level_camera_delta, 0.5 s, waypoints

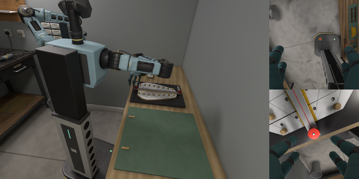R 28 592 1037, -7 100 4, -51 0 -86, 63, tips 18 -40 131, 19 40 131, -19 40 131, -19 -39 131. L -425 385 1191, 0 100 0, 94 0 -35, 112, tips 19 66 131, 19 -66 131, -19 -66 131, -19 66 131. Base. Camera 678, 3 54 84, 100 -5 0

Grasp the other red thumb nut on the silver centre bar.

R500394500500494500501t500500500i500501500m500500500r500500500 L500500500500500500500 B500500500
